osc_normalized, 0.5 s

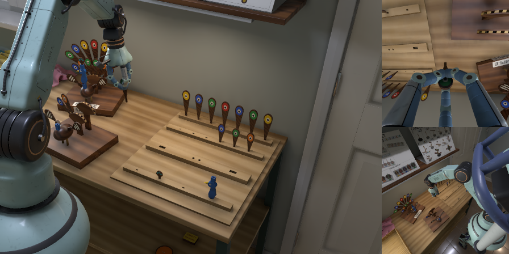R 537 110 223, 1 -12 -99, 56 82 -9, 0, tips 0 -7 145, 6 1 145, -8 6 147. Base. Camera -496 -694 919, 74 38 -56, 47 -88 3

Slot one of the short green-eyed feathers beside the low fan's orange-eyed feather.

[-0.423, 0.570, 0.092, -0.110, -0.023, -0.088, 0.67, 0.000, 0.000, 0.000, 0.000, 0.000, 0.000, 0.000, 0.000, 0.000, 0.000, 0.000, 0.000]
